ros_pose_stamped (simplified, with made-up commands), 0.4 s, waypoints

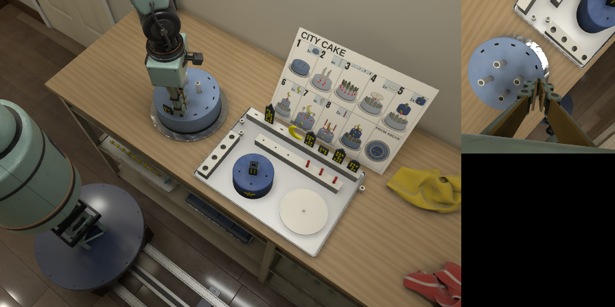R 442 -304 145, 0 0 -100, -87 -50 0, 4. Base. Camera 18 -824 1044, 37 30 -88, 58 -81 -3
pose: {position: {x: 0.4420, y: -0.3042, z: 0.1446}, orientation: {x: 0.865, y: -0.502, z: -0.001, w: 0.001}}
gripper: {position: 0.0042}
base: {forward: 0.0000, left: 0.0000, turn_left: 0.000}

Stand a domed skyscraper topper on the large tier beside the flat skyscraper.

pose: {position: {x: 0.4420, y: -0.3042, z: 0.1346}, orientation: {x: 0.865, y: -0.502, z: 0.003, w: 0.000}}
gripper: {position: 0.0057}
base: {forward: 0.0000, left: 0.0006, turn_left: 0.000}
